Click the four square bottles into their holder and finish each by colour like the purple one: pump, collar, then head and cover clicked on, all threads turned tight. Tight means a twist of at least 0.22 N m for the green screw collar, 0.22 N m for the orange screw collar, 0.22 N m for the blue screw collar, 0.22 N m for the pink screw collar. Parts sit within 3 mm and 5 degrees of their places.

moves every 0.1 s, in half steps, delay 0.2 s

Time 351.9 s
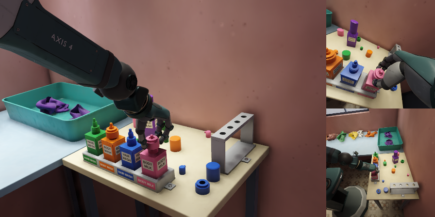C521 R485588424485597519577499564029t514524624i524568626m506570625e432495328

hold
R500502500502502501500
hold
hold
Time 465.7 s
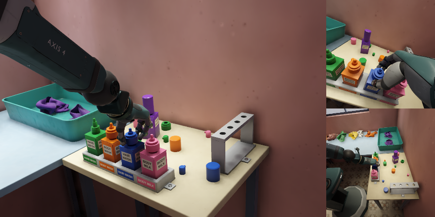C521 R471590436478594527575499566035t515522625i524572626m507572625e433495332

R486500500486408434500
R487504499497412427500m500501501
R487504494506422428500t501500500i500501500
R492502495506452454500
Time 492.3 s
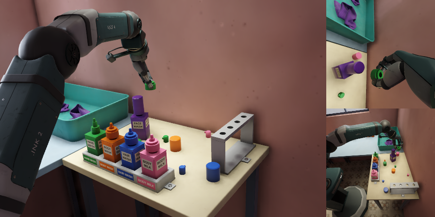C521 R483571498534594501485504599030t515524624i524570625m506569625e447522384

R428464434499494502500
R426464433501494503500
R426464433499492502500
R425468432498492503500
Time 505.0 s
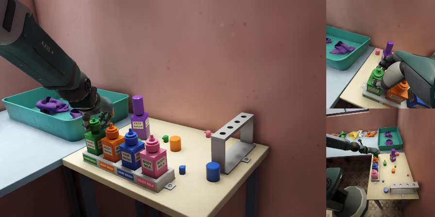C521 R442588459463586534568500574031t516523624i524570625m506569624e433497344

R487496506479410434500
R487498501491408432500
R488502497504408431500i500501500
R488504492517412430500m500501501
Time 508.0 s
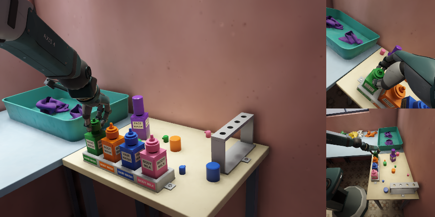C521 R441588459470593521556499583030t514525624i524569625m506569624e433498346

Rt502513497i499493498
hold
Rt501510498i499495499m500496499
R500500500497496498500t500503500i500498500m500499500
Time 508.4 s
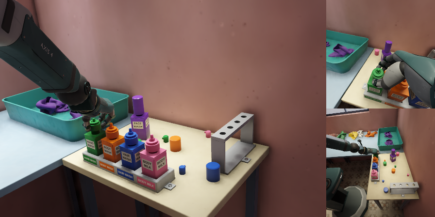C521 R442589459461584539571500571030t515525624i524570625m506569625e433497343

R498498503490488489500t500499500i500501500m500501500
R495496508477462466500t500497500i500503500m500503500
R492496512465434447500i500503500m500504501
R489496510467416436500m500503500
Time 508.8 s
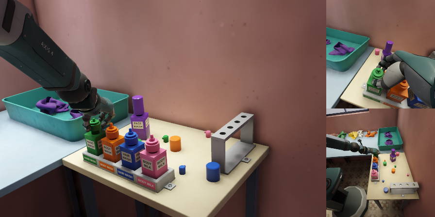C521 R442588459463586534568500574032t515523625i524570626m506570624e433497344

R488496504479410434500m500501500
R488498500493408434500t500499500i500501500
R488500497504408431500
R488504492517412430500
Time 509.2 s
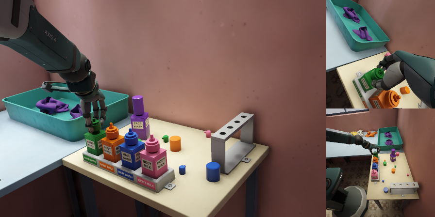C521 R442588459497600501515499599037t515521624i524573626m506573625e433499350

R489504491525424433500m500501501
R493502493518454457500
R497500498507484485500
hold
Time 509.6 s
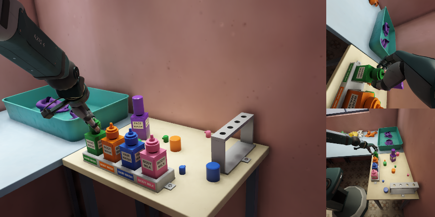C521 R441588459542588524452499588038t515520624i524574626m506573625e431497346

R500500500500500500500
R500500500
Rt500505500i499494500m500494500
R500500500499502502500
R500500500497504505500t500505500i500494500m500494500
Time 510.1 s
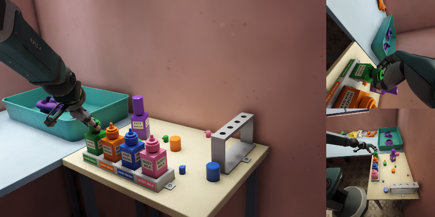C521 R441588459546584530446500584039t515520624i524574626m506574626e431497345

R502500501491514513500t500502499i500498499m500499499
R505498503486526525500t501507499i500496499m500497499
R507498507485548542500t502512497i499494498m500494497
R510496507482570557500t502513497i499493498
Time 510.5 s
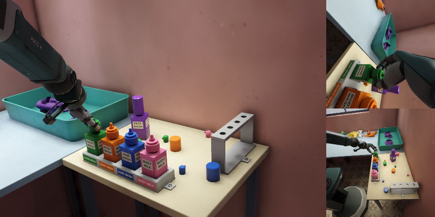C521 R441588459543587525450500587032t514523625i524570626m506570626e431497346

R511498505488580563500t502513497i499493498m500493498
R511500502498586563500t502508498i499495499m500495499
R511500498509586563500
R510504495519586562500t502510498i499495499
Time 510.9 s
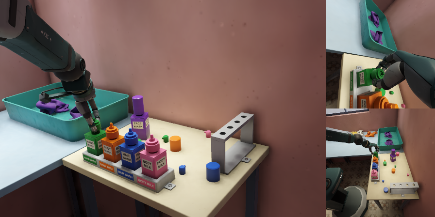C521 R441588459512599501495499600030t514524624i524569625m506569625e432499350

R508506491532580561500t503512498i499494499m500494499
R508506488539570558500t503513498
R505504492527542536500i499494499
R502502497510514514500i499493498
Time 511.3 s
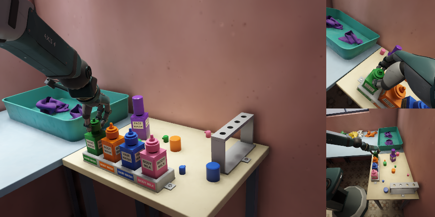C521 R441589459470593521556499583030t514524624i524569625m506569625e433498346

hold
hold
R500500500498496496500t501510498i499495499m500495499
R498500503492488490500t500503500i500498500m500498500
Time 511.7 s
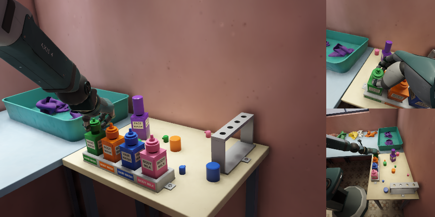C521 R442589459461584538571500571030t515524624i524569626m506569625e433497344

R493498507477462469500t500499500i500501500m500501500
R491496511464434446500t499497500i500503500m500504500
R489496510467416436500t499496500i500504500m500504500
R490496505480410435500
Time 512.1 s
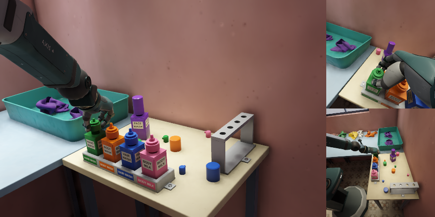C521 R442589459467591526560499580032t516523625i524570626m506570625e433497345

R488498500493408434500i500502500m500501500
R487502499504408431500
R487504494517412430500
R489504491525422433500t500501500
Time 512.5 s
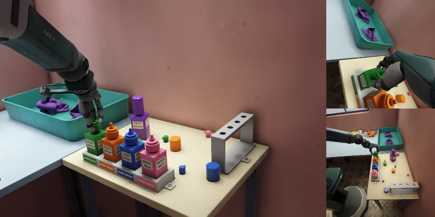C521 R441588459503600501507499600039t515520625i524574626m506574625e432499350

R494502491518454457500
R497500498507484485500
hold
R500500500500500500500
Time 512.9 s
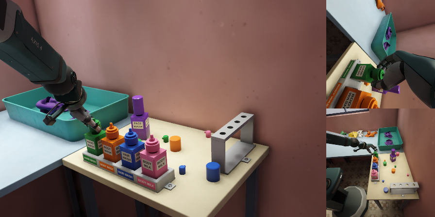C521 R441589459544585527448500586039t515520625i524574626m506574625e431497345

hold
Rt500506500i500494500m500496501
R500500500499502502500
R500500500497504505500t500506500i500493500m500495500
R502500501491514513500t500500499i500498499m500494499
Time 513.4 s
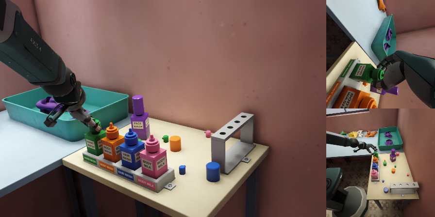C521 R441588459546584530446500584038t515520625i524574626m506573625e431497345

R504498505486526525500t501505499i499496499m500497499
R507498507485548542500t502511497i499494498m500496498
R510496507482570557500t502516497i499492499m500494498
R511498505488580563500i499492498
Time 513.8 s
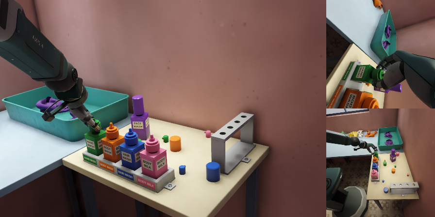C521 R441589459540590520455500589032t514522625i524570626m506569626e431498347

R512498500498586563500
R509500497510586561500
R509504494520584561500
R508504491532580561500
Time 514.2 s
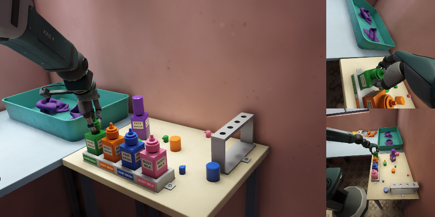C521 R441588459500600500512500599030t514524625i524569626m507569625e433499350

R508506488539572558500t504515496
R505504492527544539500
hold
hold
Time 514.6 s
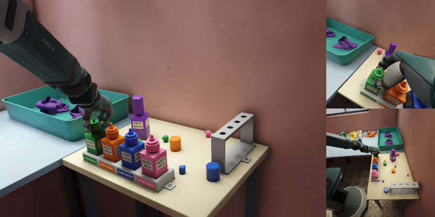C521 R442589459467591527561499579030t513524625i524569626m507569625e433497344

hold
R500500500498496496500t502507498i499496499m500497499
R498500503492488490500t499500500i500499500m500499500
R493496507477462469500t500498500i500502500m500502500
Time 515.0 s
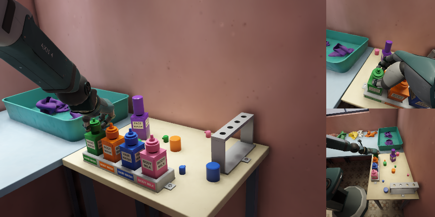C521 R442589459461584538571500571030t514524624i524569626m507569625e433497344

R492494509464434446500t499497500i500505500m500505500
R489496510467416436500t500497500
R487498506479410434500i500503500m500502500
R487498501493408434500i500501500
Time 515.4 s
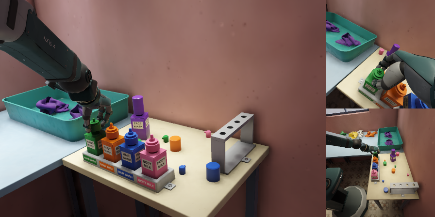C521 R442589459475596515548499588035t515521624i524572626m507571625e433498347

R488500497504408431500
R488504492517412430500
R489504491525424433500
R493502493518454457500t501500500
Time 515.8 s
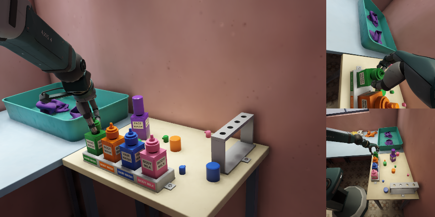C521 R441589459516599503489499599039t515519624i524574626m507574625e432499349

R497500498508484484500
hold
hold
R500500500498502503500t500505500i499494500m500496501
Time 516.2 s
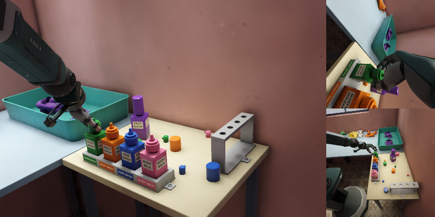C521 R441589459546583530446500584039t515519624i524574626m507574625e431497345

R500500500497504505500
R502500501491514513500t500505500i500494500m500495500
R504498505486526525500t500499500i500499500
R507498507483548544500t501504499i500496499m500497499
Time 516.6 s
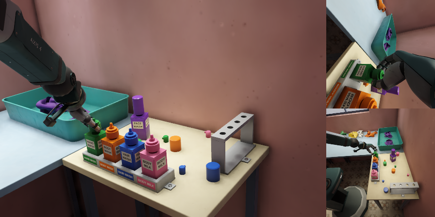C521 R441589459545584529446500584035t515522624i524571626m507572625e431497345

R510496507482570557500t501510498i499494498m500495498
R512498503488580563500t502515497i499493498m499494498
R512498500498586563500
R511500498510586561500m499494498
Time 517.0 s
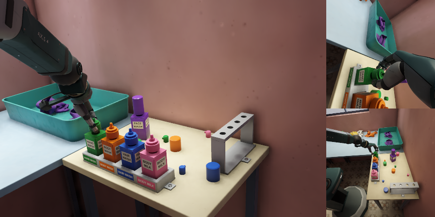C521 R441589459522597506479499598031t515523624i524569625m507569625e432499349

R512502493520584561500
R509504489532580561500i499493499
R508506488537572560500
R505504492526542538500
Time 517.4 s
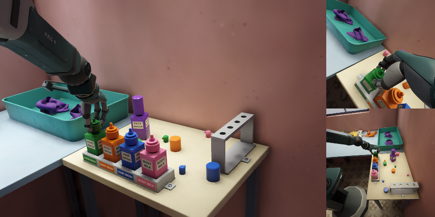C521 R441589459479597511542499591030t515524624i524569625m506569625e433498348

R502502497510514514500
hold
hold
hold
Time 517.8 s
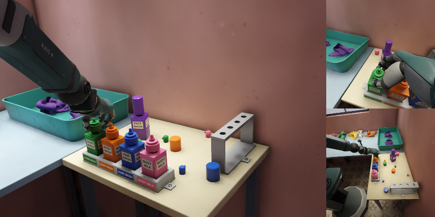C521 R442589459461584538570500571030t515524624i524569626m506569624e433497344

hold
R499500502497496498500t501508499i499495499m500496500
R498500503490488489500t500502500i500499500m500499500
R493498507477462466500t500499500i500502500m500502500
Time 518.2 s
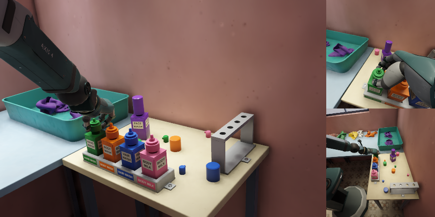C521 R442589459461584539571500571030t515524624i524568626m506569624e433497344

R491496511465434447500t500497500i500504500m500504500
R489498510467418436500t499497500i500504500m500504500
R490498505479410434500m500502500
R488498500493408434500i500503500m500499500
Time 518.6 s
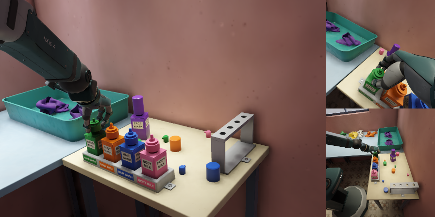C521 R441589459475596515548499588034t515522625i524571626m506571625e433498347

R486500496504408431500i500501499m500499500
R488502492517412430500m500500501
R488504492525422433500
R493502493518454457500m501501500
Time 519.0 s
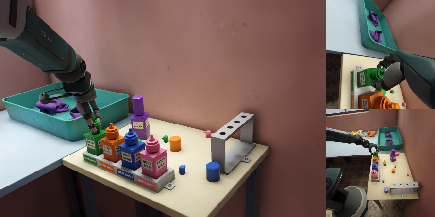C521 R441589459516599503489499599038t515520625i524574626m506573625e432499349

R497500498507484485500
hold
R500502500500500500500
hold
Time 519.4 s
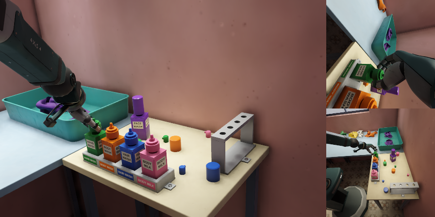C521 R441589459546584530446500584039t515520625i524574625m507574625e431497345

hold
R500500500499502502500t500506499i500496500m500496500
R500498500497506505500
R503498502491514513500t500506500i500496500m500496500
R504498505488526523500t501499500i500496500m500501500
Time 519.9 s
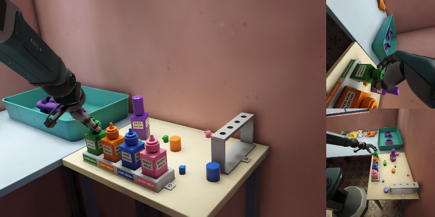C521 R440589459546584529446500584037t515521625i524573625m507573625e431497345

R506496506485548542500t501503500i499499500m500499500
R509496508482570557500t502508498i499498499m499496499
R513498506488580563500t501509498i499497499
R513500501498586563500
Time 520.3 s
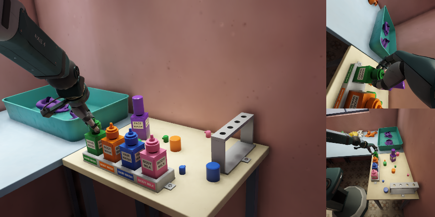C521 R441589459532594513465499594033t515523625i524570625m507572625e431498348

R511500498510586561500
R510502495520586561500m500496499
R510504492532580561500t501508499i500496500
R509506489539570558500t502510498i499496499m500495499
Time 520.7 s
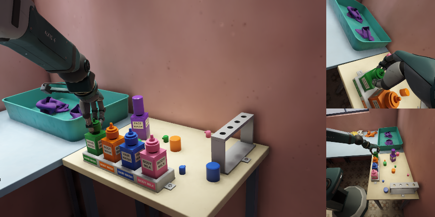C521 R441589459489599504528499596030t514525624i524570625m506570625e433499349

R505504492526542538500t502511498i499495499
hold
R501500498501502503500
hold
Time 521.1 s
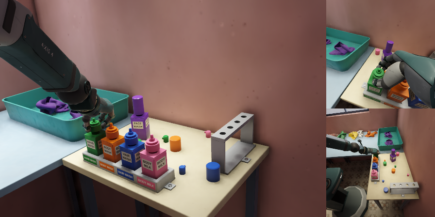C521 R442589459461584538570500572030t514525624i524570625m506570625e433497344

Rt501508498i499496499m500496499
R500500500498496496500t500503500i500499500m500499500
R499500502492488490500t500499500i500501500m500501500
R496498507476462468500t500497500i500503500m500503500
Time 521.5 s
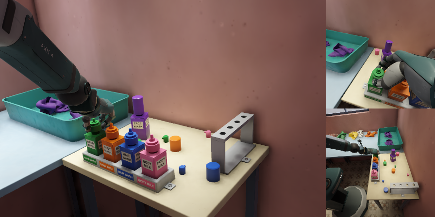C521 R442589459461584538571500571030t514525624i524570625m506570625e433497344

R492496509464432446500i500503500m500503500
R489496510469416434500
R488496507479410434500t500498500m500500501
R487498501491408432500
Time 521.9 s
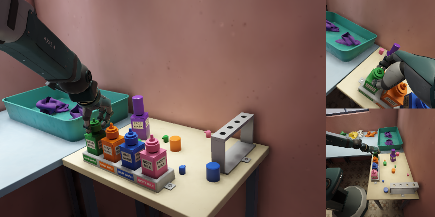C521 R442589459475596514548499588036t515522624i524573625m506573625e433498347

R487500499504408431500m501500500
R488502492517412430500
R489504491525424433500m500501500
R493502493518454457500
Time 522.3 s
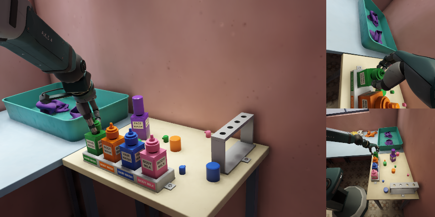C521 R441589459522597505480499598038t515520624i524573625m506573625e432499349

R497500498508484484500
hold
hold
R500500500498502503500t500505500i500495500m500495500
